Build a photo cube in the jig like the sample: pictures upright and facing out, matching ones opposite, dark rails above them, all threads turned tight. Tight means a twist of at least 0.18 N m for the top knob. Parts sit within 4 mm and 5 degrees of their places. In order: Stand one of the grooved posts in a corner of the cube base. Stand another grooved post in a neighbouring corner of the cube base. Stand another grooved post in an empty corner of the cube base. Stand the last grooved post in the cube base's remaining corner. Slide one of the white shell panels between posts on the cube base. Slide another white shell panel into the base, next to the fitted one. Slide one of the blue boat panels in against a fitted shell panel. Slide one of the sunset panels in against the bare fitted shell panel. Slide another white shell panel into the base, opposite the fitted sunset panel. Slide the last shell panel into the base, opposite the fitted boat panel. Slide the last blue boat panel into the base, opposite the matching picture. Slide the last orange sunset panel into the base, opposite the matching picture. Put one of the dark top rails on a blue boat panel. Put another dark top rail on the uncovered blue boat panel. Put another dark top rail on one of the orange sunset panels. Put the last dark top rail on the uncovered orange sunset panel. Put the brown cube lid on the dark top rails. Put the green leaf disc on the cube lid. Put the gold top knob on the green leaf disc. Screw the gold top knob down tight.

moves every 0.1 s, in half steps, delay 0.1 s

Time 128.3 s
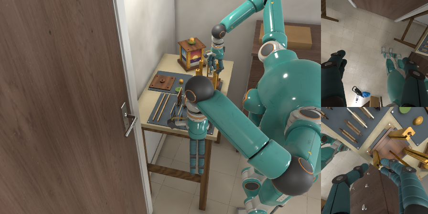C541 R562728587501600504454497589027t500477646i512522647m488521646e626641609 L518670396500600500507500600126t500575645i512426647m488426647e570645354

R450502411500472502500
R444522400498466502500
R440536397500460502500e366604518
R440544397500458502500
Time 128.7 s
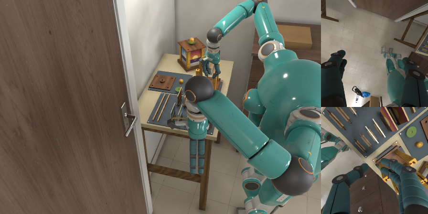C541 R552729568499600503436497576027t500477646i512522647m488521646e603659615 L518670396500600500507500600126t500575645i512426647m488426647e570645354

R442548396499456504500
R444552398499456504500
R447558401501458504500
R451566403501460504500
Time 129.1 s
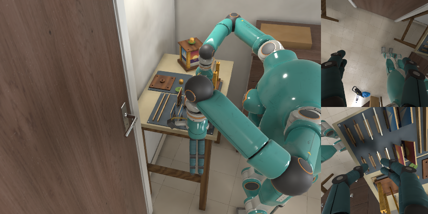C541 R540738549497600502417496555027t500477646i512522647m488521646e582675611 L518670396500600500507500600126t500575645i512426647m488426647e570645354

R455576412502466502500
R465580426500474502500
R478572453500484502500
R490556478
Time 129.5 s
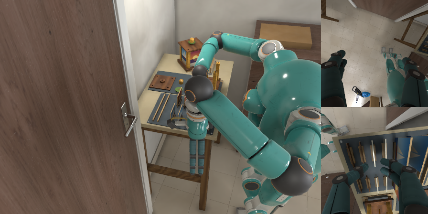C541 R531754530495600502406494532027t500477646i512522647m488521646e564692597 L518670396500600500507500600126t500575645i512426647m488426647e570645354

R496532491500498502500
R498514498
hold
hold
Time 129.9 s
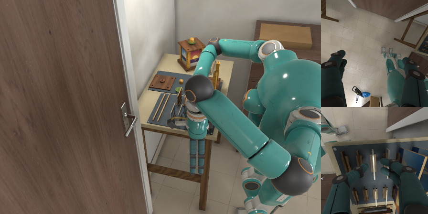C541 R529762527494600502405493529027t500477646i512522647m488521646e562697594 L518670396500600500507500600126t500575645i512426647m488426647e570645354

hold
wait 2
R502512500t500505500i500495500m500496501
R502524500
R502528500t500505500i500495500m500496500
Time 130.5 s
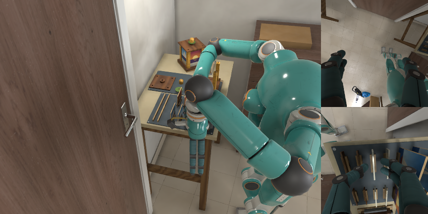C541 R530763527494600502405493529026t500478646i512521647m488521646e562697594 L518670396500600500507500600126t500575645i512426647m488426647e570645354

R500524500t500502499i500498499m500498499
R500514500t500506498i500495498m500495498
R500506500t500502499i500498499m500498499
Rt500506498i500495499m500495499
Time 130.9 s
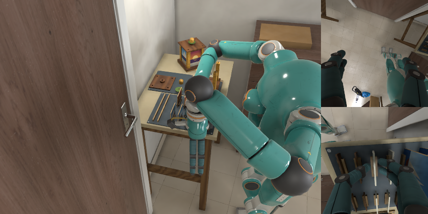C541 R530768527494600502405493529016t500483645i512516646m488517646e563700594 L518670396500600500507500600126t500575645i512426647m488426647e570645354

Rt500509497i500493498m500493498
Rt500500501i500500501m500499501
Rt500500502i500499501m500498501
Rt500494503i500499502m500499502
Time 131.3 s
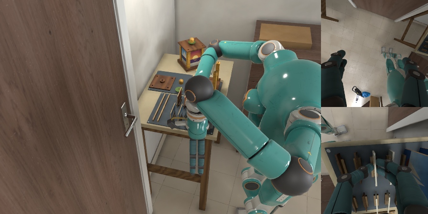C541 R530768527494600502405493529003t500490643i512511645m488511645e563700594 L518670396500600500507500600126t500575645i512426647m488426647e570645354

Ri500497501m500497501
Ri500496500m500496500
Ri500495500m500495500
Ri500495500m500495500
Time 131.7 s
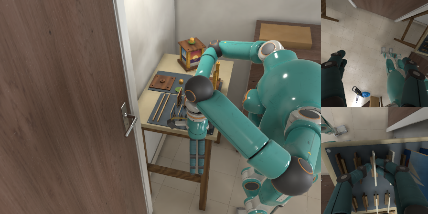C541 R530768527494600502405493529007t500485646i512509647m488510647e563700594 L518670396500600500507500600126t500575645i512426647m488426647e570645354

Rt500502500i500499500m500499500
Rt500507498i500497498m500497498
Rt500512496i500494497m500494497
Rt500513494i500491496m500491496
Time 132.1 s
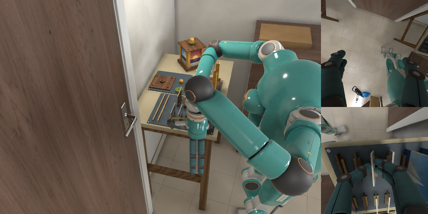C541 R530768527494600502405493529003t500486645i512506646m488506646e563700594 L518670396500600500507500600126t500575645i512426647m488426647e570645354

Rt500511495
Ri500490496m500490496
hold
hold
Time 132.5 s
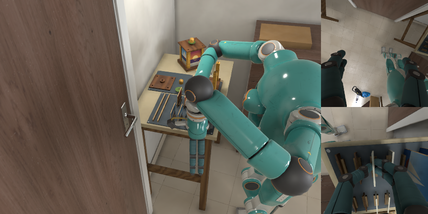C541 R530768527494600502405493529000t500489644i512506646m488506646e563700594 L518670396500600500507500600126t500575645i512426647m488426647e570645354

R500478500i500491496m500491496
R503452505
R508428520e508448524
R517418540
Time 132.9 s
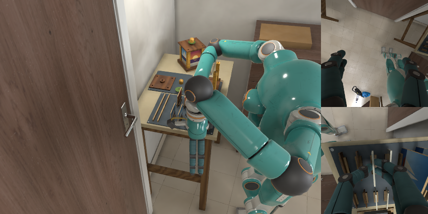C541 R530763527494600502405493529000t500489645i512505646m488506646e563697595 L518670396500600500507500600126t500575645i512426647m488426647e570645354

R525414562
R534422578502500498500
R539428587504500499500
R540436591505500497500
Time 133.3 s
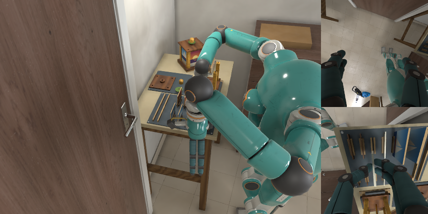C541 R535745539493600503405493529000t500489645i512505646m488506646e572683605 L518670396500600500507500600126t500575645i512426647m488426647e570645354

R541442595505500497500
R543444598504500499500
R545448598504500499500
R547450598504500499500
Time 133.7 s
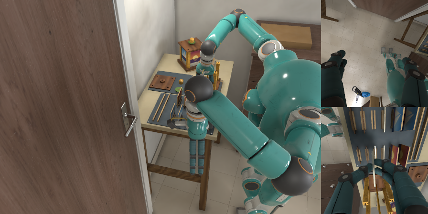C541 R545731562494600506405492529000t500489645i512505646m488506646e601660615 L518670396500600500507500600126t500575645i512426647m488426647e570645354

R546456600504500499500
R548460601504500499500
R553472599e609426461
R556488594502502498500
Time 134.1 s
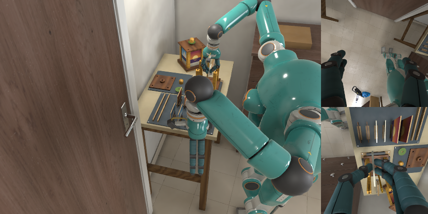C541 R554723581495599509405492529000t500489645i512505646m488506646e621645612 L518670396500600500507500600126t500575645i512426647m488426647e570645354

R552508581502500498500
R543524565502500498500
R525536541
R511538518
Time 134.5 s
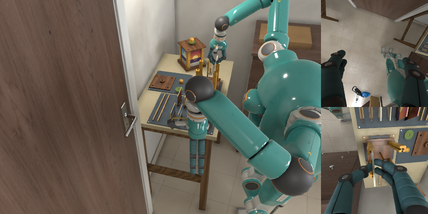C541 R566724600495599510405493529000t500489645i512505646m488506646e636636604 L518670396500600500507500600126t500575645i512426647m488426647e570645354

R503526505
R502510500
hold
R500500500
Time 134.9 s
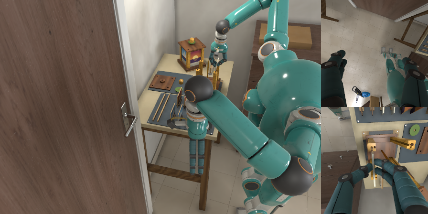C541 R566729601495599510405493529000t500489645i512505646m488506646e635636604 L518670396500600500507500600126t500575645i512426647m488426647e570645354

hold
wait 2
R500502500
R500506500
R500508500
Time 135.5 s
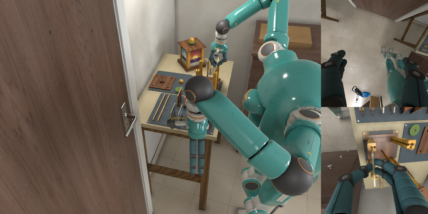C541 R566729601495599510405493529000t500489645i512505646m488506646e635636604 L518670396500600500507500600126t500575645i512426647m488426647e570645354

R500508500
R498508498
R499508496
R499508496
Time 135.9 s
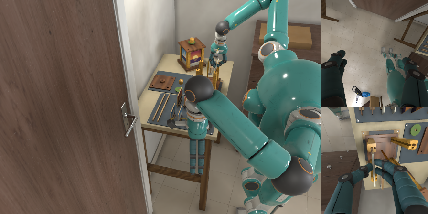C541 R566731601496599510405493529000t500489645i512505646m488506646e634636605 L518670396500600500507500600126t500575645i512426647m488426647e570645354

R500508498
R500506502496500501500
R501504504491500504500
R501502504491500504500
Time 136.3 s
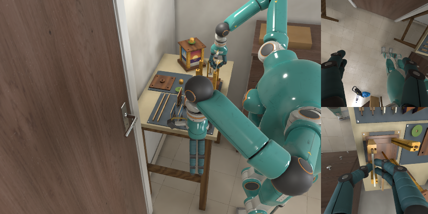C541 R566732601495599509405493529000t500489645i512505646m488506646e633637605 L518670396500600500507500600126t500575645i512426647m488426647e570645354

R501502504493500503500
R501500504496500501500
R500500502498500502500
hold
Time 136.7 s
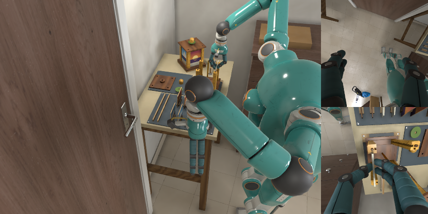C541 R566733601493600504405492530000t500489645i512505646m488506646e635636605 L518670396500600500507500600126t500575645i512426647m488426647e570645354

hold
hold
hold
R500524498
R500550498500500502500
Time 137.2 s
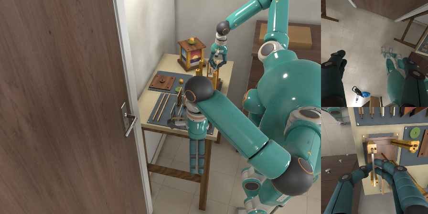C541 R566733602492600504405492530000t500489645i512505646m488506646e635636605 L518670396500600500507500600126t500575645i512426647m488426647e570645354

R500566500
R500566502502500502500
R500566500
R500566498
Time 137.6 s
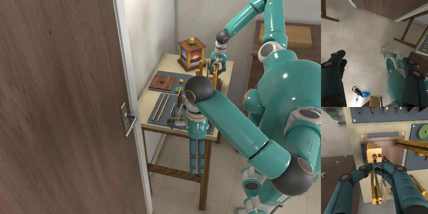C541 R566747601491600504405491530000t500489645i512505646m488506646e629640608 L518670396500600500507500600126t500575645i512426647m488426647e570645354

R500558500
R500546502
R500534500
R500528498t500509496i500490495m500490495
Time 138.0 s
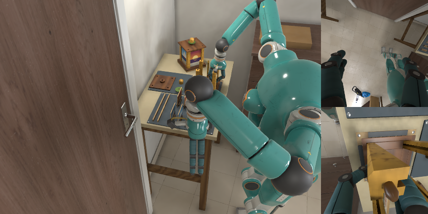C541 R567759601491600504405491530000t500489645i512505646m488506646e622647612 L518670396500600500507500600126t500575645i512426647m488426647e570645354

R500516500
hold
hold
hold
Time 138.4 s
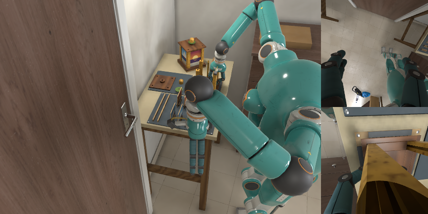C541 R567761601491600504405490530000t500489645i512505646m488505646e621648613 L518670396500600500507500600126t500575645i512426647m488426647e570645354

Rt500505498i500495498m500495498
Rt500500501i500499500m500499500
Rt500499500i500502500m500502500
Rt500497500i500503500m500503500
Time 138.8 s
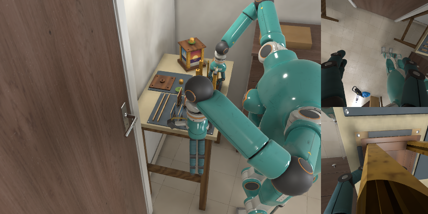C541 R567761601491600504405490530001t500488645i512506646m488506646e621648613 L518670396500600500507500600126t500575645i512426647m488426647e570645354

Rt500497499i500504499m500504499
Rt500496500m500504500
Rt500498500i500503500m500504500
Rt500501500m500504501
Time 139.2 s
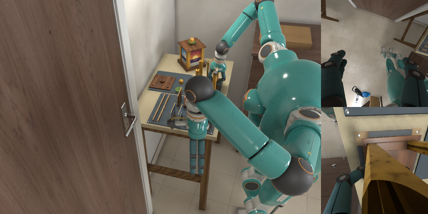C541 R567761601491600504405490530007t500484645i512509645m488508645e621648613 L518670396500600500507500600126t500575645i512426647m488426647e570645354

hold
Rm500504500
Rm500504500
Rm500505500
R498486500m500505501
R498460500
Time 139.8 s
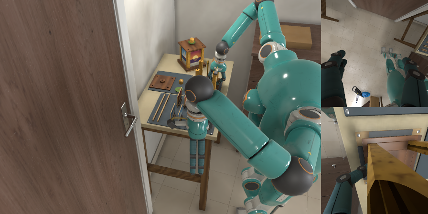C541 R567761601491600504405490530007t500486645i512511646m488510645e622647612 L518670396500600500507500600126t500575645i512426647m488426647e570645354

R498436500
R498420500e545464478
R498412500m500503501
R498412498
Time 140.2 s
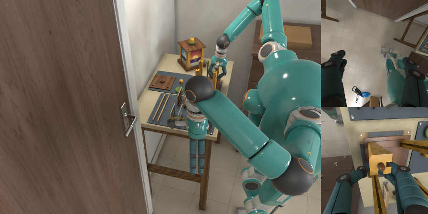C541 R567749601491599504405490530008t500486645i512511646m488512646e627642609 L518670396500600500507500600126t500575645i512426647m488426647e570645354

R501418496m500502501
R501428492
R505444483i500503500m500502500
R510460469t500499500
